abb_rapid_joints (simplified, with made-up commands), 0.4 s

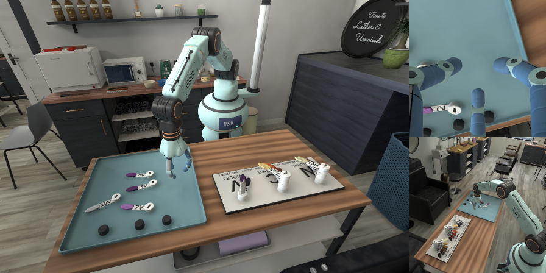R joints 35 51 67 3 58 -69, 518 -365 74, 0 -1 -100, 84 54 0, 44, tips 0 -30 147, 26 15 147, -26 16 146. Torso joints 309. Base. Camera 1083 -363 567, -83 16 -53, 22 98 -3
MoveAbsJ [34.6,51.2,66.7,3.3,57.5,-68.8], v10, fine, tool0;
g_MoveTo 44.0;
Set_thumb [0.0,-30.1,146.7];
Set_index [25.7,15.4,146.8];
Set_middle [-25.7,15.6,146.1];
Set_torso [308.8];
Set_base [0.0,0.0,0.0];

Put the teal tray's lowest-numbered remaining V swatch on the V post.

MoveAbsJ [41.1,59.3,53.9,3.4,62.4,-85.8], v300, fine, tool0;
g_MoveTo 44.5;
Set_index [25.6,15.4,146.8];
Set_middle [-25.8,15.7,146.1];
Set_base [0.0,-0.1,0.0];
